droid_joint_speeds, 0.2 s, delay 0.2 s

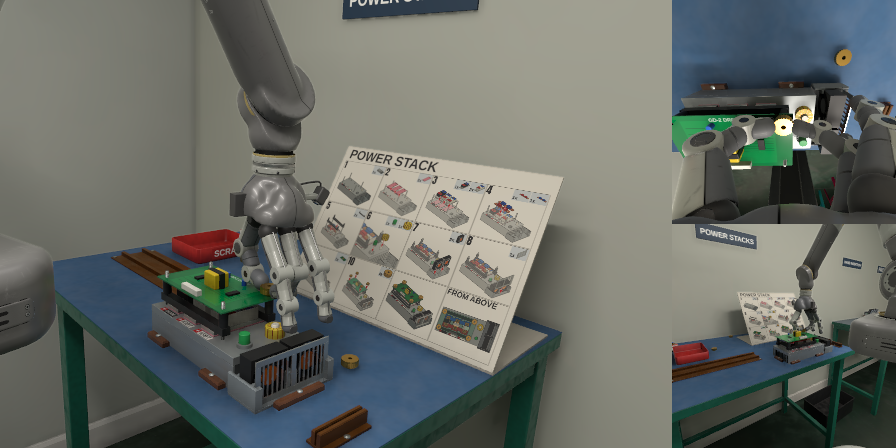R joints 28 20 14 127 -18 39 91, 462 -108 102, 0 1 -100, -32 -95 0, 19, tips 0 -23 157, 30 94 176, 0 19 159, -30 94 176. Torso joints 748. Base. Camera -133 -564 391, 84 49 -24, 52 -85 6

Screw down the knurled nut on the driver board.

[-0.39, 0.01, -0.43, -0.03, 0.23, 0.03, 1.54, 0.88, 0.000, -0.025, 0.010, 0.000, 0.000, 0.000, 0.000, 0.045, 0.016, 0.000, 0.000, 0.000, 0.000, 0.000, 0.000, 0.00]
